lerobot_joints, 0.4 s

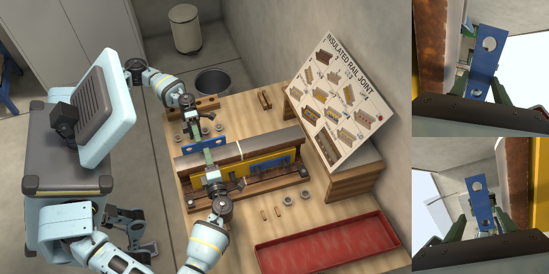R joints 101 50 -83 104 -7 37 -3, 500 -52 266, 0 100 0, -1 0 -100, 66. L joints 99 47 -82 108 -11 29 -1, 483 14 262, 1 -100 0, 1 0 100, 50. Torso joints 409. Base. Camera 456 -765 1316, 4 61 -79, 97 -22 -12
{"right_j1.pos": 101.3, "right_j2.pos": 50.1, "right_j3.pos": -82.9, "right_j4.pos": 103.7, "right_j5.pos": -7.4, "right_j6.pos": 36.8, "right_j7.pos": -3.4, "right_grip.pos": 60, "left_j1.pos": 99.2, "left_j2.pos": 46.9, "left_j3.pos": -81.8, "left_j4.pos": 108.0, "left_j5.pos": -10.9, "left_j6.pos": 28.8, "left_j7.pos": -1.0, "left_grip.pos": 45, "t1.pos": 409.0, "forward.pos": 0.0, "left.pos": 0.0, "turn_left.pos": 0.0}

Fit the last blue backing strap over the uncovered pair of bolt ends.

{"right_j1.pos": 101.5, "right_j2.pos": 44.9, "right_j3.pos": -83.3, "right_j4.pos": 101.5, "right_j5.pos": -8.4, "right_j6.pos": 33.9, "right_j7.pos": -2.9, "right_grip.pos": 60, "left_j1.pos": 99.1, "left_j2.pos": 46.8, "left_j3.pos": -81.6, "left_j4.pos": 108.2, "left_j5.pos": -10.8, "left_j6.pos": 28.7, "left_j7.pos": -1.2, "left_grip.pos": 31, "t1.pos": 409.1, "forward.pos": 0.3, "left.pos": 0.0, "turn_left.pos": 0.0}
